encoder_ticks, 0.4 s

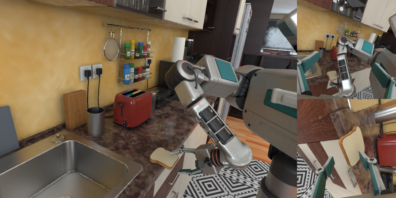R joints 103 -5 -130 126 -146 131 49, 378 -206 7, 45 -69 -57, 31 -48 82, 75. L joints 45 37 8 144 -95 84 -13, 322 125 434, 16 -98 -7, -99 -16 5, 144. Torso joints 317. Camera 711 387 518, -27 -91 -33, -96 26 7
3218,1992,569,3483,389,3543,2611,75,2563,2463,2135,3681,972,3000,1901,144,317

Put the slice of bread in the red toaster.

3237,2046,535,3482,372,3502,2590,75,2563,2463,2136,3681,972,3000,1901,144,317
